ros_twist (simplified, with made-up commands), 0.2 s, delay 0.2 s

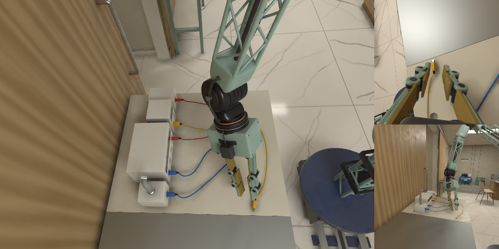R 678 99 79, -12 52 -85, 78 -48 -41, 32. Base. Camera 806 285 818, 3 -53 -85, -99 13 -11

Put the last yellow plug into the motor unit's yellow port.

twist: {linear: {x: -0.007, y: 0.013, z: -0.015}, angular: {x: 0.05, y: 0.05, z: 0.14}}
gripper: {position: 0.032}
cmd_vel: {linear: {x: 0.000, y: 0.000}, angular: {z: 0.00}}
